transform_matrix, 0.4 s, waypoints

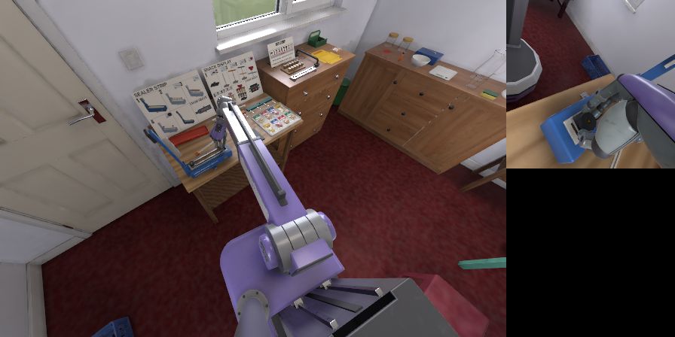R 676 24 89, 0 0 -100, -65 76 0, 24, tips 13 28 121, 25 66 123, 6 68 123, -8 29 64, -18 31 57. Base. Camera 20 141 831, 49 -23 -84, -43 -90 0
matrix: -0.764 -0.645 -0.001 0.676 -0.645 0.764 -0.002 0.024 0.003 -0.001 -1.000 0.089; gripper: 0.024; thumb: 0.013 0.028 0.121; index: 0.025 0.066 0.123; middle: 0.006 0.068 0.123; ring: -0.008 0.029 0.064; little: -0.018 0.031 0.057
base: 0.000 0.000 0.000

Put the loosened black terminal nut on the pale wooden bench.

matrix: -0.770 -0.638 -0.004 0.676 -0.638 0.770 -0.003 0.024 0.005 0.000 -1.000 0.089; gripper: 0.032; thumb: 0.014 0.024 0.121; index: 0.024 0.072 0.123; middle: 0.006 0.072 0.123; ring: -0.008 0.029 0.067; little: -0.018 0.031 0.063
